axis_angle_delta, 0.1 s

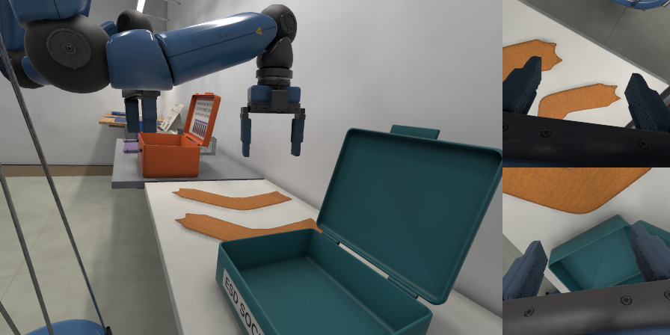R 472 -275 215, 9 -6 -99, 89 -44 11, 94. L 284 -9 214, 4 -14 -99, -12 98 -15, 94. Base. Camera 141 -635 286, 61 76 -23, 79 -59 13

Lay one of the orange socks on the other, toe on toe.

right position: 0.1 -0.5 -0.2; rotation: 0.97 0.25 0.05 0.3
left position: 0.1 -0.5 0.0; rotation: 1.00 0.09 0.01 0.1
base: 0.7 -3.6 3.8
